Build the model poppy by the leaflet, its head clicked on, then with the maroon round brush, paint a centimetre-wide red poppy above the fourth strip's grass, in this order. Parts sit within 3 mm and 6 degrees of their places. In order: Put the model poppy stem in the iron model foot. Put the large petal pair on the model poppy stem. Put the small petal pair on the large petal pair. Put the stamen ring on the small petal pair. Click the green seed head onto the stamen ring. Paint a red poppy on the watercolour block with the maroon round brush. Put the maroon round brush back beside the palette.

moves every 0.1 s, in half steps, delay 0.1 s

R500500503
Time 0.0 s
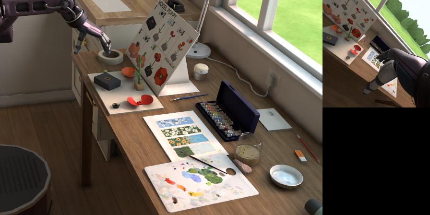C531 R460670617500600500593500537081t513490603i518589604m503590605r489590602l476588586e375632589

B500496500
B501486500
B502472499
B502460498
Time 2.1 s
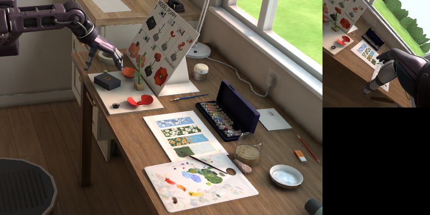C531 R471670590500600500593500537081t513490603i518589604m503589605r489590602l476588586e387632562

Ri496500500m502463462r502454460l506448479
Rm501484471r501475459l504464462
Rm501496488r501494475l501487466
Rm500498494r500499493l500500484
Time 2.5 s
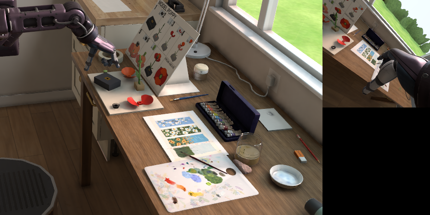C531 R471670590500600500593500537061t513490603i513589604m505538569r491534566l482533568e387632562

Rm500500496r500500498l500500495
Rm500500497r500500498l501500497e503512494
Rl501500498e509534486
Re514550480
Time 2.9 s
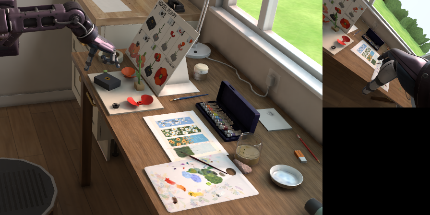C531 R471670590500600500593500536061t513489603i513589604m505537563r491533557l482533551e387633562

Re517558480
Re520556483
Re523554486
R504502513t500508501i500491499e523546489
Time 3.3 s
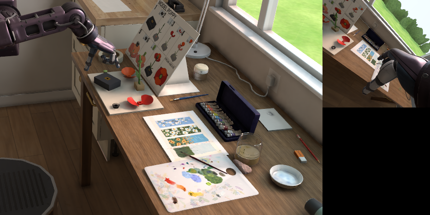C531 R471670590500600500593500537061t513489603i513589604m505537562r491533556l482533550e390643559

R509508533500500500500t500511497i500484491e528530495
R516518560t500512494i500485488e535514499
R524526585500502497500t500512488i500489489e552508505
R530532602t500512489i501490495
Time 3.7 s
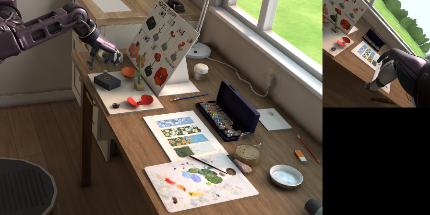C531 R472671593500600500593500536044t513499603i513574600m505537562r491533556l482533550e395649557

R532534611501502496500t500512492i501489498
R531534612501502496500t501510497i502489500
R531534612501502496500t501506499i501495500
R528532606501502496500t501506500i500499500
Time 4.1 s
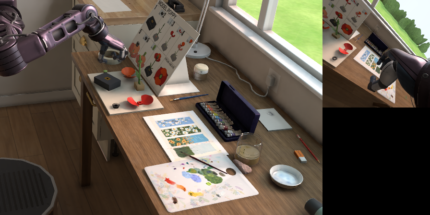C531 R479678615502600500594498535020t513515591i514560592m505537562r491533556l482533550e411654560

R526526592t500503499i500496498m500500499r500501499l500500499
R520522578500502497500t500499500i500498500m501500500l500499500
R519518574500502497500t500502500m500500501l500499500
R523524584501502496500t500503499i500497499m500500501l501500500
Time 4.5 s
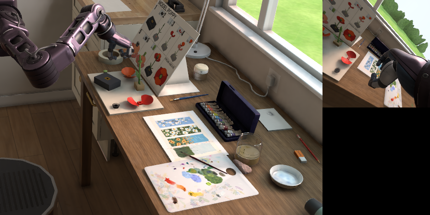C531 R484683633504600501594496534014t514520590i515556591m505536562r492534555l482533550e430664568

R527530599t501512496i502489495m500500498r500500498l500501498
R531536609501502496500t500502499i500497499m500500499r500499500l500501500
R531534612t500499501i499504502r500500501l500500501
R528534612501502496500m500500501
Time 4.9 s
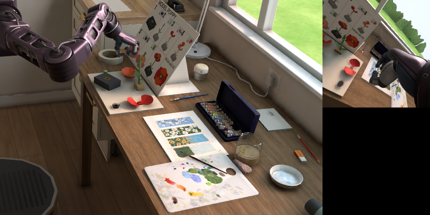C531 R489689650506600502594494532003t514527588i516549589m505536561r492534554l482533549e444664580

R528534612501502496500
R530534611501502496500
R531534612501502496500
R530536611501502496500
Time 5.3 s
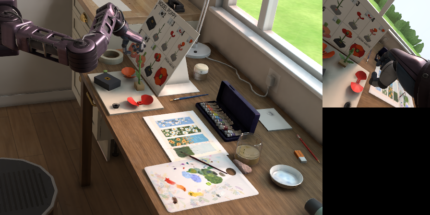C531 R495695672508600502595492531010t514523590i514556592m505536562r492534556l482533550e457664597

R527540602501502496500
R520540581501502496500
R513536554501502496500
R505522526
